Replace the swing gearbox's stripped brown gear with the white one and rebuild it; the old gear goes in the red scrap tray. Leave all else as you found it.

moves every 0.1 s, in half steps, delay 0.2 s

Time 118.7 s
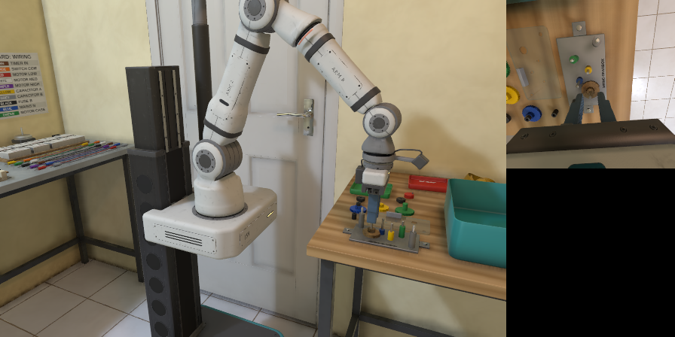C517 R568593439500600500457500410024e509473473

R501524502
R500510500
R500502500
hold
hold
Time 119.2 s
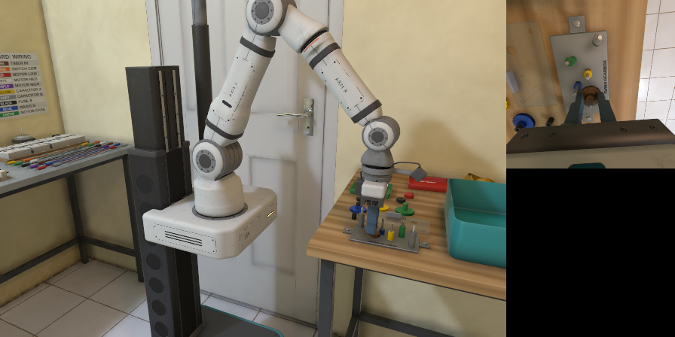C517 R568599439500600500457500410024e512475471

R500500500500500500476
hold
hold
hold
hold
hold
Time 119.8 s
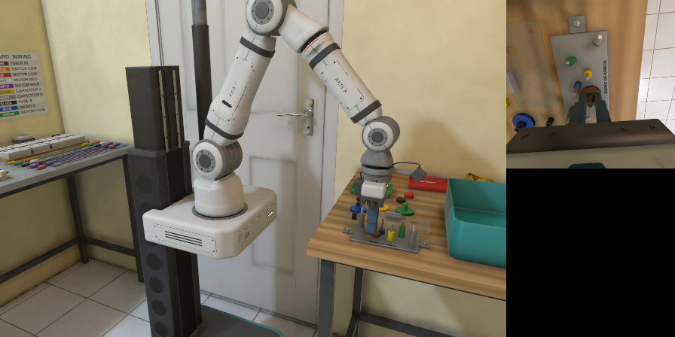C517 R568599439500600500457500410013e512475471

R500488500
R500472500
R500458500
R500452500
R505450505
R512448513
R527458532
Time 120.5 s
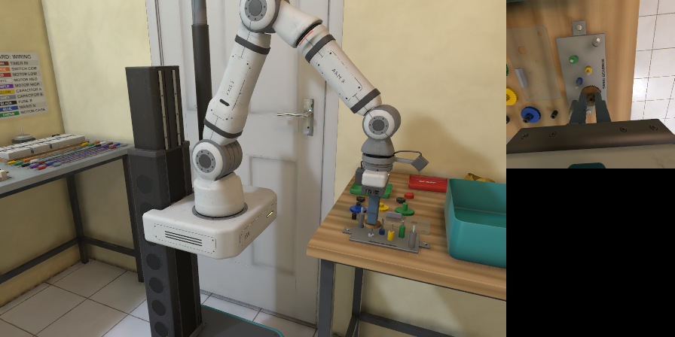C517 R569590439500600500457500410013e506472474

R548478556
R563494575
R567500582
R567500582
R566500580
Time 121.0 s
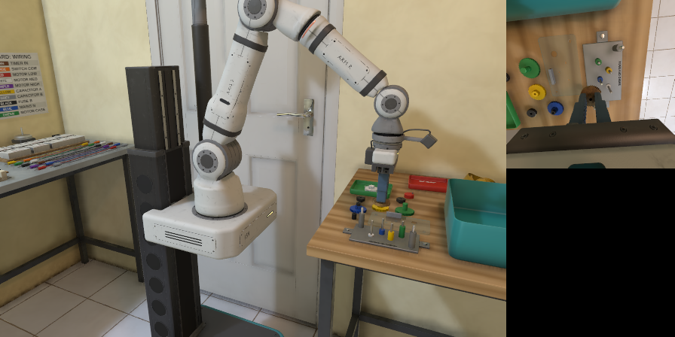C517 R580583452500600500457500410013e510473480

R566500580
R567500582
R567500582
R566500580
R566500580
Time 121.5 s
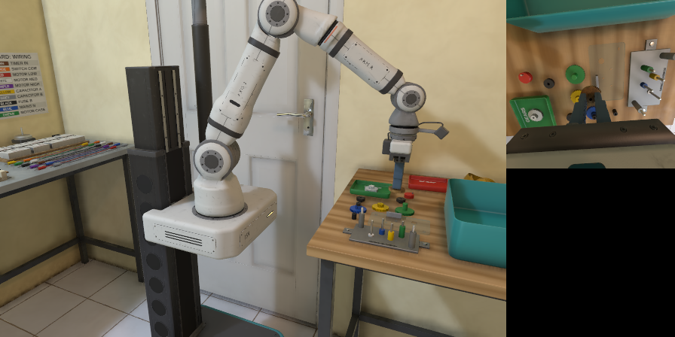C517 R598582474500600500457500410013e521477486

R568500579
R566500580
R566500580
R567500582
R567502582
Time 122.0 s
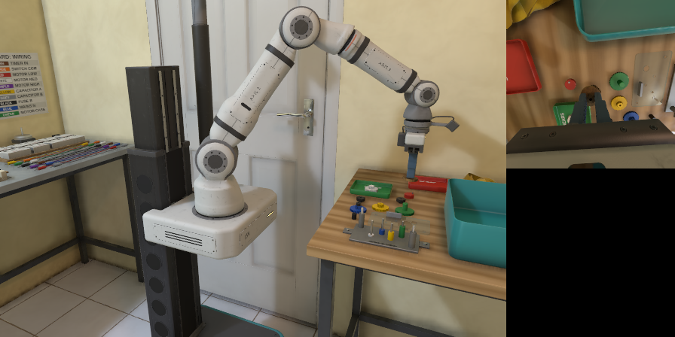C517 R616582495500600500456500410013e534485494

R566502580
R566502580
R566512578
R560528573
R548540558
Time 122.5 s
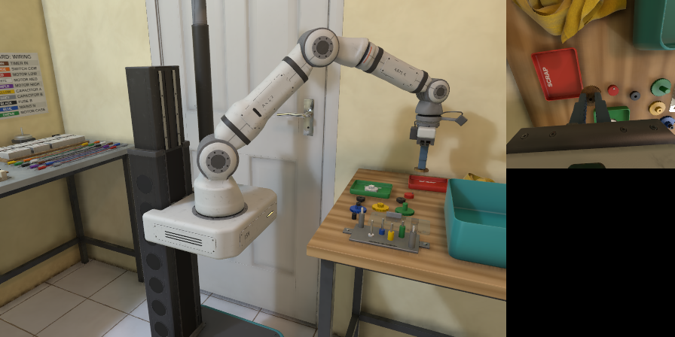C517 R634583516500600500456500410013e548499504

R527546534
R512538513
R503520503
hold
hold
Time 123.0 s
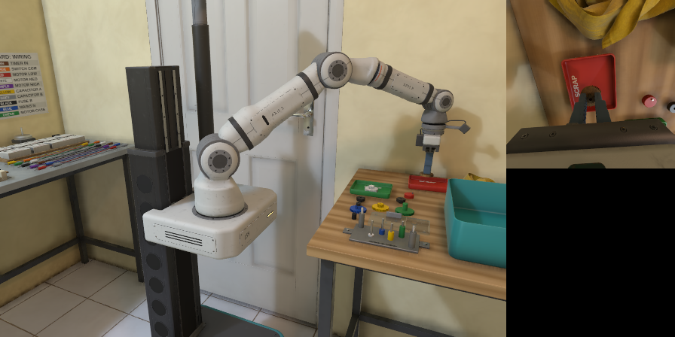C517 R643592527500600500456500410013e556510509

hold
hold
R500516500
R498534501
R498538501
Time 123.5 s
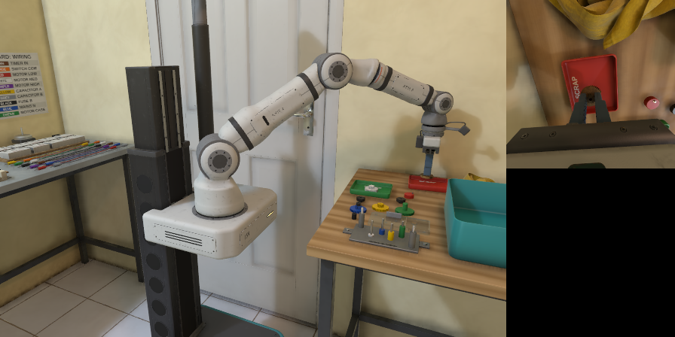C517 R643594527500600501456501410013e556510509

R500528500
R500514500
hold
hold
R500504500500500500511
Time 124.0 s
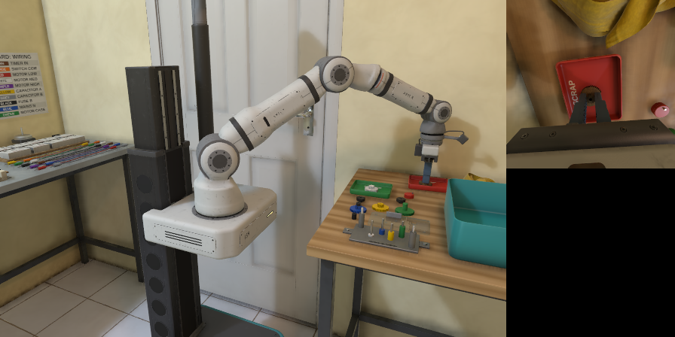C517 R643599527500600501456500410013e557512509

hold
hold
hold
R498486499
R493462498
R471448493
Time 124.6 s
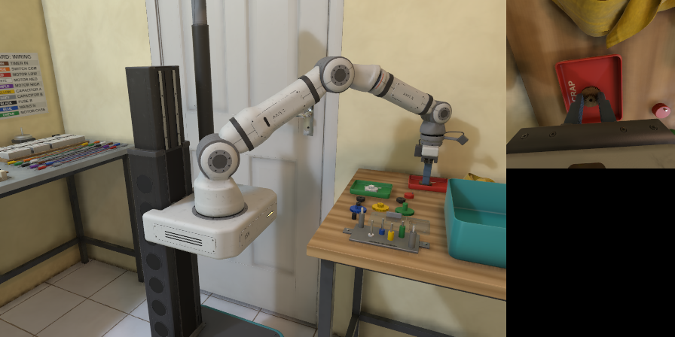C517 R643599527500600500456500410024e557511509

R436452486
R410466480
R399482477
R395494478
R393498478
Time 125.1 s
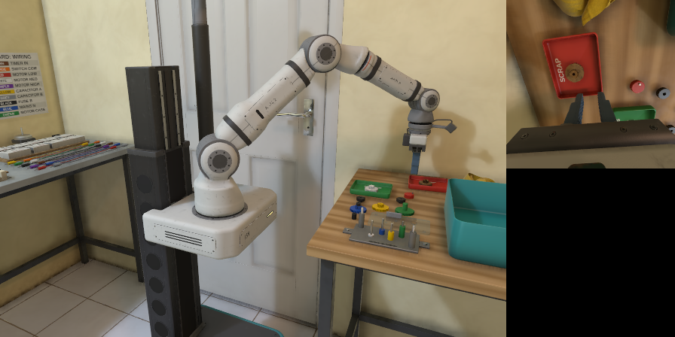C517 R625590523501600501457501410024e543494506

R393498476
R395500476
R408504479
R428510486
R456510491
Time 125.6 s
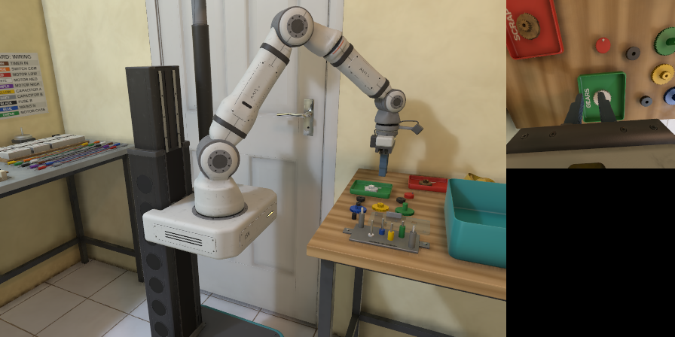C517 R598590517501600501457501410024e524479502

R483506496
R496500499
hold
hold
R506518500
R512534499498500501500
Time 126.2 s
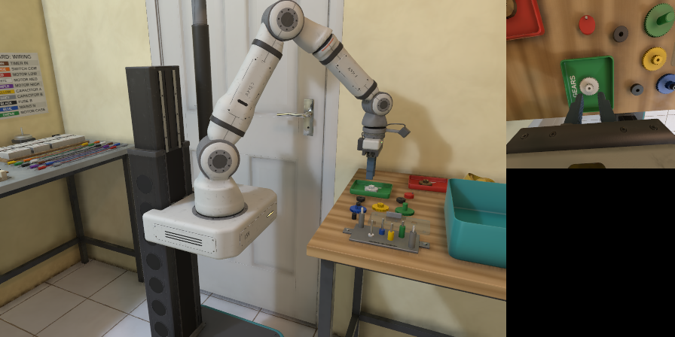C517 R592591516500600501457501410024e520477502

R510536497
R504530499
R498524501
R500522500
R500512500
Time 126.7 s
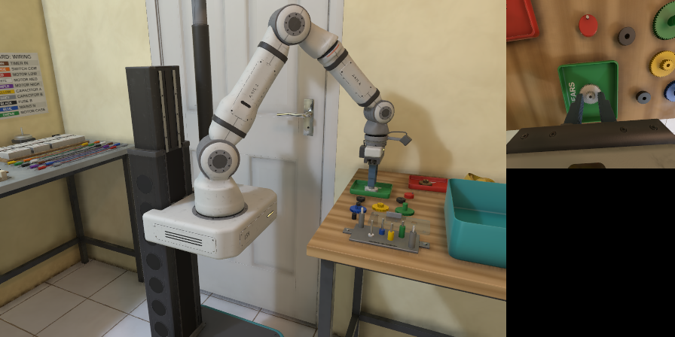C517 R594599516500600500457500410024e526480503

hold
hold
R500504500500500500476
hold
hold
hold
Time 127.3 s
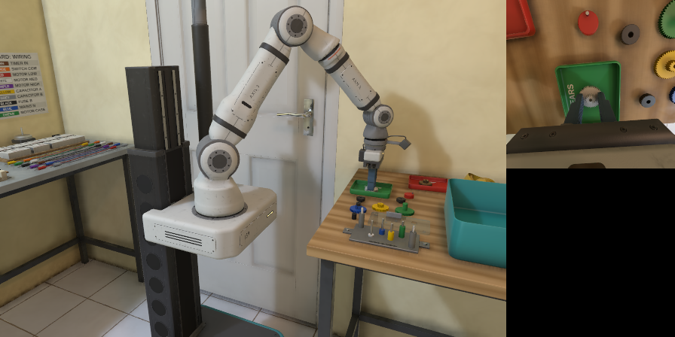C517 R594601516500600500457500410020e527481503

hold
hold
R500494500
R500476500
R499452496
R497436490
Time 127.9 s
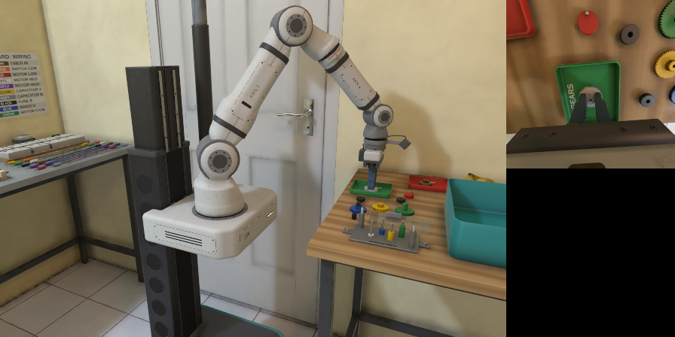C517 R594599516500600500457500410013e525480503

R492434469
R481442441
R472460416
R469480405
R468494401
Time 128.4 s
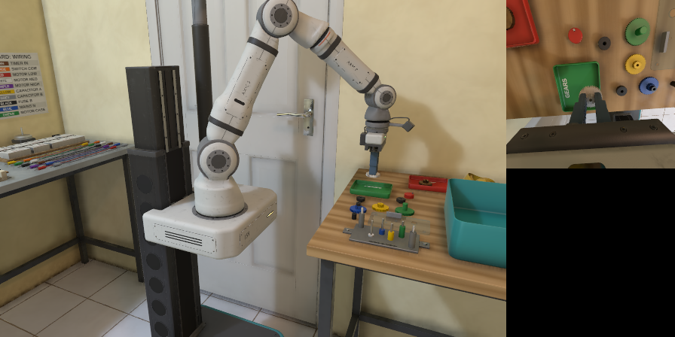C517 R590584504501600500457501410013e514474496

R468498399
R467498397
R467500397
R468500399
R468500399
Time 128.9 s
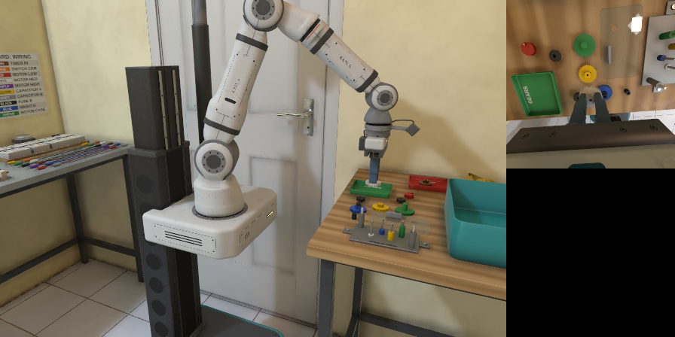C517 R581583478500600500457500410013e507471488

R468500399
R468500399
R468500401
R469502405
R475512422
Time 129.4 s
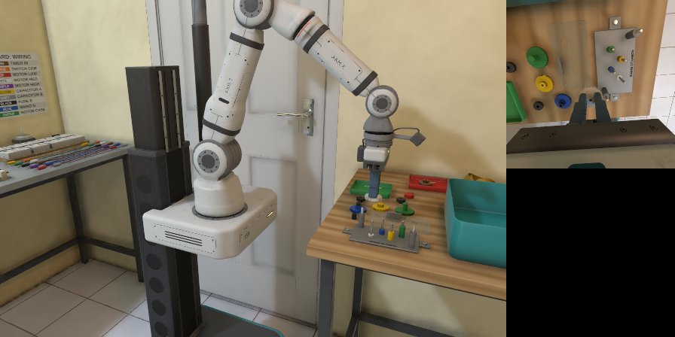C517 R572583451500600500457500410013e504470480

R485528450
R494530477500500500500
R498518492
R498504499
hold
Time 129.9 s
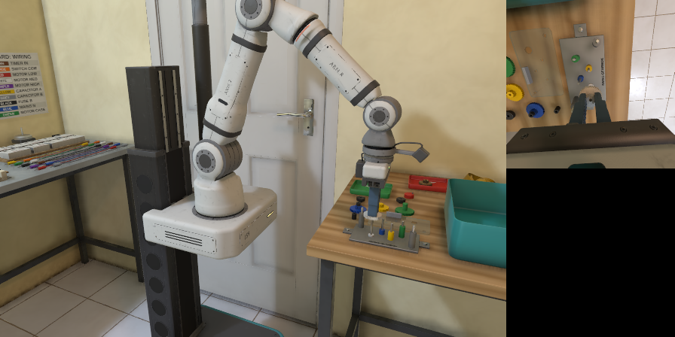C517 R568588439500600500456500410013e506472474

hold
R502506501
R502510501
R502512499
R500510500
